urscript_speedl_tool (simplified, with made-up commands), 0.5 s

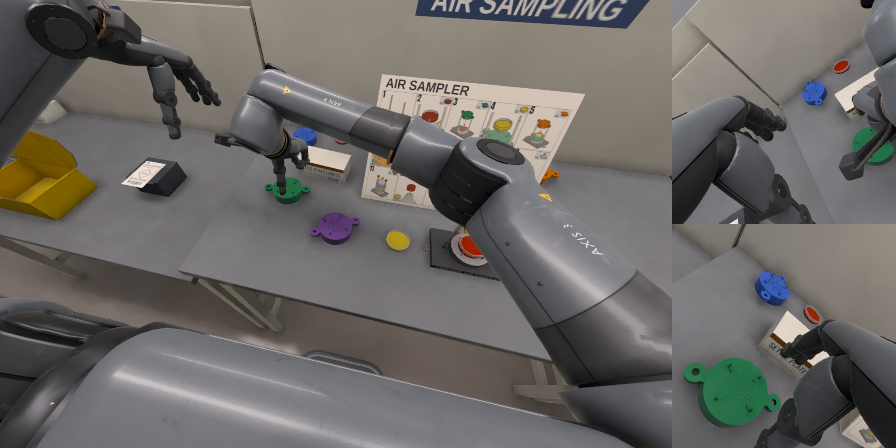R -116 407 452, 2 100 -1, 30 0 95, 96, tips 16 -13 122, 29 102 125, 6 107 124, -13 40 67. L -266 221 412, 0 100 0, -21 0 -98, 96, tips 17 13 122, 29 -106 123, 6 -107 125, -18 -107 121. Base. Camera 498, 0 81 58, 100 0 0

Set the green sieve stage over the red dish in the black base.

right: speedl(in_tool([0.054, 0.014, 0.044, -0.01, 0.00, 0.08]), a=5)
right: rq_move(0)
right: set_thumb([0.000, 0.000, 0.000])
right: set_index([0.000, 0.000, 0.000])
right: set_middle([0.000, 0.000, 0.000])
right: set_ring([0.000, 0.000, 0.000])
left: speedl(in_tool([0.000, 0.000, 0.000, 0.00, 0.00, 0.00]), a=5)
left: rq_move(0)
left: set_thumb([0.000, 0.000, 0.000])
left: set_index([0.000, 0.000, 0.000])
left: set_middle([0.000, 0.000, 0.000])
left: set_ring([0.000, 0.000, 0.000])
set_base([0.000, 0.000, 0.000])
